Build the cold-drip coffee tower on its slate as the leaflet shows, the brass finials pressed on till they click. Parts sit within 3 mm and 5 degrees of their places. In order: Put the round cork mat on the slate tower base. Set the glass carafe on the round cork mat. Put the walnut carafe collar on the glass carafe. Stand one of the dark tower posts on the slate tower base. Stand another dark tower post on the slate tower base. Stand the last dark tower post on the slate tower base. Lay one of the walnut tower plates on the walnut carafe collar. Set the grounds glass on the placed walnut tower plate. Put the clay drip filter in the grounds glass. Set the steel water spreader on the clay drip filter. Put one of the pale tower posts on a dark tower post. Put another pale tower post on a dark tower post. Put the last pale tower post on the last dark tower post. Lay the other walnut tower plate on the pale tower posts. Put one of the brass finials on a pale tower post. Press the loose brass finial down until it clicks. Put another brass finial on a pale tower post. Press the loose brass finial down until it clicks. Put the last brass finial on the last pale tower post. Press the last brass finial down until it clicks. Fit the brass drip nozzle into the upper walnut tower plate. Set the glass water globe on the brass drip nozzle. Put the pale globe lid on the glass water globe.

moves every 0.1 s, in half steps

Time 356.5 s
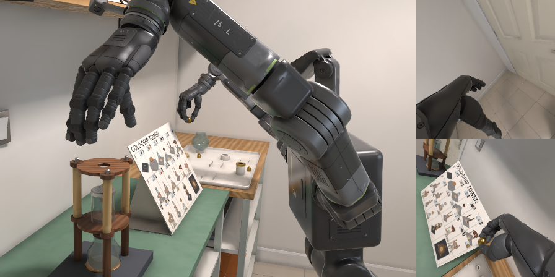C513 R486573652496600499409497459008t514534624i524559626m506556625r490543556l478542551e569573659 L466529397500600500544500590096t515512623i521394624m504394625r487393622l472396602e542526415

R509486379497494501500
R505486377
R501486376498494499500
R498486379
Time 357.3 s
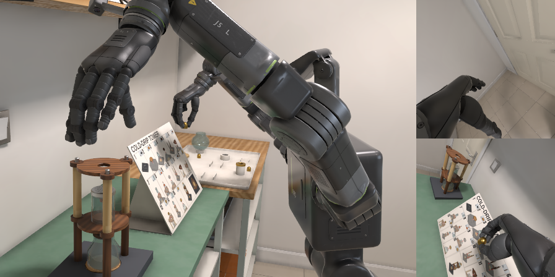C513 R484568603497600498412496453009t514534624i524560626m506556625r490543556l478542551e558567656 L466529397500600500544500590096t515512623i521394624m504394625r487393622l472396602e541526415

R479486382500496500500t504515495i497486495m500497498
R477486384499496502500e428458465
R474486385499496502500e426456458
R472486386499496502500t504516495e425452449
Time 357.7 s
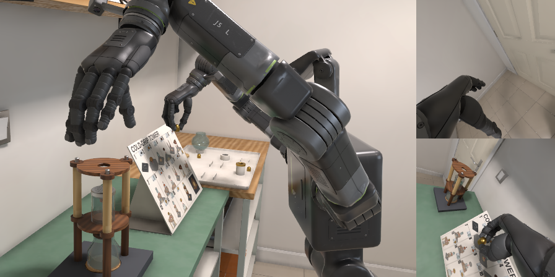C513 R479566579496600498413496451009t514534624i524560626m506556624r490543556l478542551e542558649 L466529397500600500544500590096t515512623i521394624m504394625r487393622l472396602e541526415

R469486387500496500500
R468486389500496500500t504517494i497485494m500496499
R470486385499496502500t504518494i497484494
R469486387499496502500
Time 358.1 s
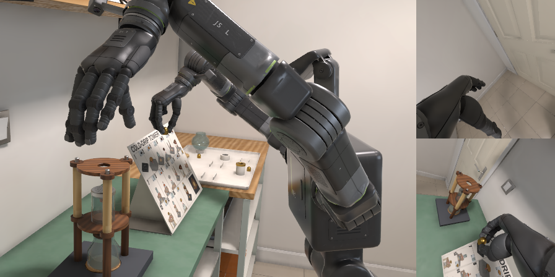C513 R472563555497600499415496448008t514534624i525559626m506556625r490543556l478542551e526550636 L466529396500600500544500590096t515512623i521394624m504394625r487393622l472396602e541526415

R469486387499496502500t504519493i496484493m500496498e439466420
R469486387499496502500e445464414
R470486390499496502500e451468410
R470486390497496501500e455476407
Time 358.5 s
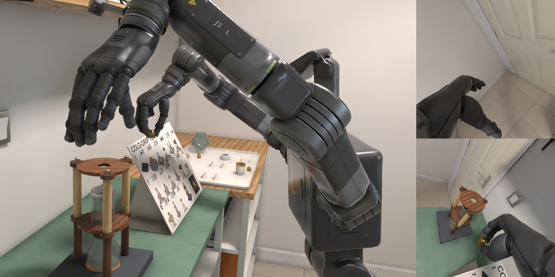C513 R465561532497600498416496445008t514534624i523560626m505556625r490543556l478542551e514542618 L466529396500600500544500590096t515512623i521394624m504394625r487393622l472396602e542526414

R468486389497496501500e458478398
R467486391499496502500e466478394
R468486389499496502500e471482388
R470484390499496502500e478488386
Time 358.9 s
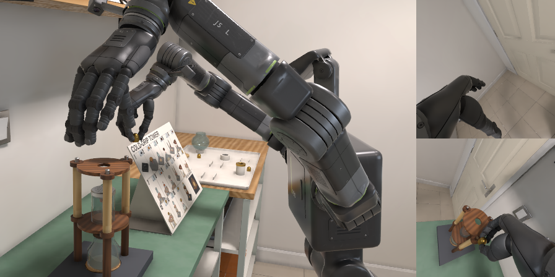C513 R458558508497600498418497443008t514534624i523560626m505556625r490543556l478542551e507538596 L466529396500600500544500590096t515512623i521394624m504394625r487393622l472396602e542526415

R470488390499496502500e484496382
R469492391499496502500e493498379
R470502396499496502500e500504380
R472516407e502516391
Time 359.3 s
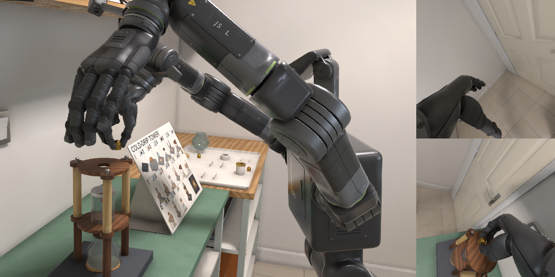C513 R451559486497600498420497441008t514534624i523560626m505556625r490543556l478542551e505537571 L466529396500600500544500590096t515512623i521394624m504394625r487393622l472396602e542526415

R479526432499498502500e502520419
R489530461e499520459
R494526487e496516488
R498516499t504513496i498487496m501500500e496512499
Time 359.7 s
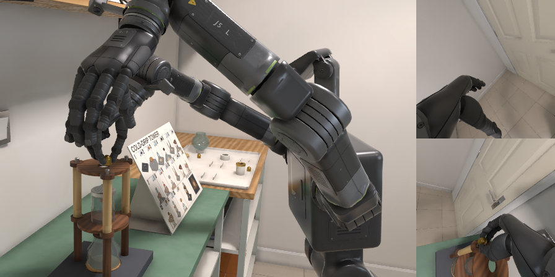C513 R449565478497600498420497440008t514534624i523560626m505556625r490543556l478542551e505541561 L466529396500600500544500590096t515512623i521394624m504394625r487393622l472396602e542526415

R501506503e499506502
hold
Rt503513496i498487495
R503498503
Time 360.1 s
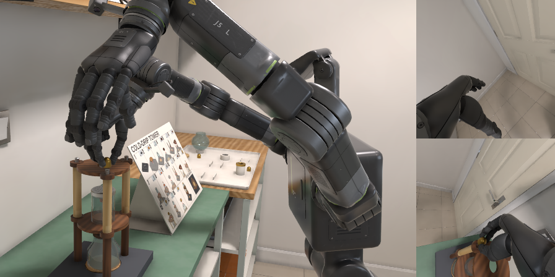C513 R449565478497600498420496440009t515534624i524560626m506557625r490543556l478542551e504541561 L466529396500600500544500590096t515512623i521394624m504394625r487393622l472396602e542526415

hold
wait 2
R503498503
R504498506
hold
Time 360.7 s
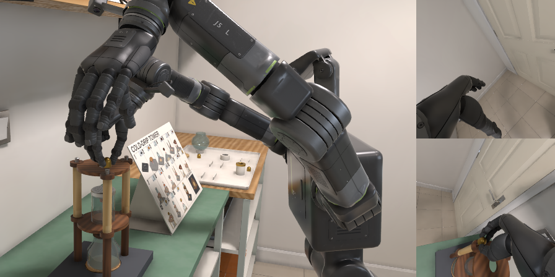C513 R449565478497600498420496440009t514534624i524560626m506557625r490543556l478542551e504541561 L466529396500600500544500590096t515512623i521394624m504394625r487393622l472396602e542526415

hold
R503498503
hold
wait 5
R502500507
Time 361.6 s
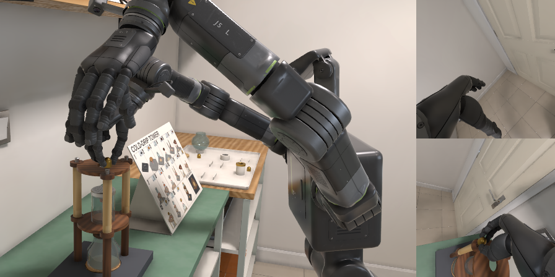C513 R449566478497600498420496440009t514534624i524560626m506557625r490543556l478542551e504541562 L466529396500600500544500590096t515512623i521394624m504394625r487393622l472396602e542526415

R501502509
R501504509
R502504505
R503504503
